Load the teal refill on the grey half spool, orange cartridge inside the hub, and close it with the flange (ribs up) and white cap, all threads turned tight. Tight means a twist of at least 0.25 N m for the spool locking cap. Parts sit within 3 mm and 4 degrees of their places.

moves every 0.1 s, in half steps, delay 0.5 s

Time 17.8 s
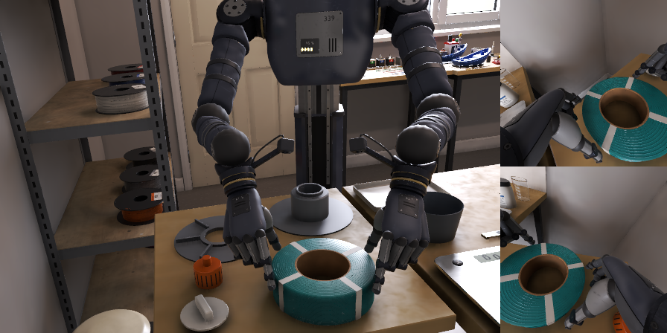C522 R502614415534594496486500401072t515488623i515606624m506544574r490540566l478539559e470576519 L544614409466594505514500599072t515512623i515394624m506457574r490460566l478461559e604575500

R518498497 L480498504
R518498499 L480500504
R520498498 L478500504
R524498497 L476498505
R524498497498498498500t503500500 L474498505m500500501
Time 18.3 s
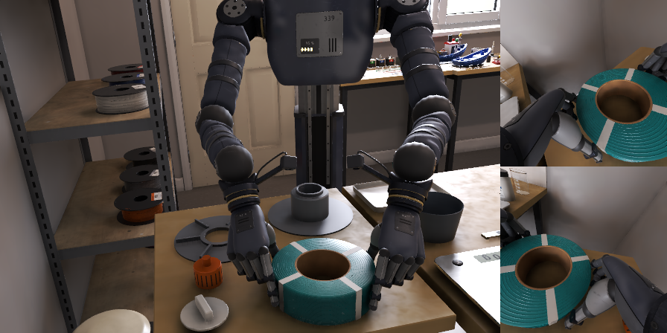C522 R503621415534594495486500401072t515488623i515606624m506544574r490540566l478539559e472577520 L543621409466594505514500599072t515512623i515394624m506457574r490460566l478461559e602576501

Ri502500500 Lt503499501i502501501
Rt504501501m500500501 L477498507
Ri503500501 Lt504498501
Rm501500502 Lt505497502m500499502
Rt504504502m501500503 Li502502501
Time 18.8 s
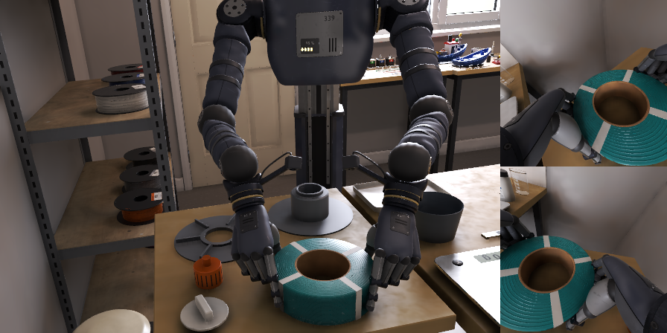C522 R505621414534594495485500401073t513487623i514606623m506544574r490540566l478539559e473577519 L541621409466594505513500599073t513513623i514394623m506457573r490460566l478461559e600576501

R524494499t504505502i502497501 L477496507t505497502
R524484499t504505502 L477486507t506496502
R524468499i502496502 L477470507t506496502i502502501m500500502
R524448499t504505502 L477448508
R525432505t505505502m499500502 L476430515498502500500t506496501i502503501
R526420519498494502500e481488496 L477422529498500500500t506497501
